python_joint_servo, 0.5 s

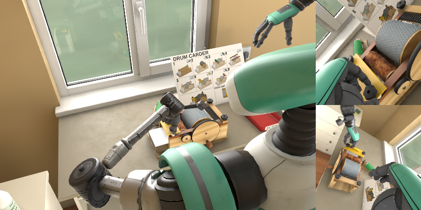R joints 91 53 -40 70 104 -113 -45, 477 -335 1280, -1 1 -100, 28 96 1, 96, tips 15 -12 123, 21 106 124, 4 106 125, -13 107 122, -28 104 102. L joints 59 41 -61 118 40 -82 50, 472 71 995, -1 2 -100, -96 27 1, 14, tips 16 -28 124, 15 -70 126, 7 -44 74, -10 -42 66, -22 -39 60. Torso joints 316. Base. Camera -216 330 1655, 77 -23 -59, -32 -95 -5
right.servo_j([1.593, 0.922, -0.690, 1.213, 1.823, -1.971, -0.789])
right.gripper.move(0.096)
right.move_thumb(0.015, -0.012, 0.123)
right.move_index(0.021, 0.106, 0.124)
right.move_middle(0.004, 0.106, 0.125)
right.move_ring(-0.013, 0.107, 0.122)
right.move_little(-0.028, 0.104, 0.102)
left.servo_j([1.026, 0.722, -1.070, 2.067, 0.705, -1.438, 0.874])
left.gripper.move(0.014)
left.move_thumb(0.016, -0.028, 0.124)
left.move_index(0.015, -0.070, 0.126)
left.move_middle(0.007, -0.044, 0.074)
left.move_ring(-0.010, -0.042, 0.066)
left.move_little(-0.022, -0.039, 0.060)
torso.move(0.316)
base.move(0.000, 0.000, 0.000)

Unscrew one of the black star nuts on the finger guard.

left.gripper.move(0.002)
left.move_thumb(-0.001, -0.037, 0.125)
left.move_index(0.030, -0.061, 0.125)
left.move_little(-0.021, -0.039, 0.060)
